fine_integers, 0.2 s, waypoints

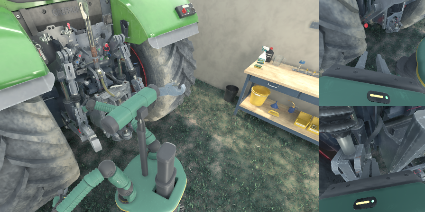R 752 -179 195, 68 -27 -69, -36 -93 0, 3. L 332 399 127, 57 -57 -59, -81 -52 -28, 31. Base. Camera -409 596 1249, 36 -68 -63, -88 -47 0
75236,-17940,19521,27075,-5110,11705,309,33172,39881,12703,22232,-14191,13113,3093,0,0,0

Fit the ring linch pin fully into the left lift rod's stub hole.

75331,-17969,18993,27154,-5111,11525,1309,33193,39877,12691,22239,-14192,13102,3093,-4,9,0
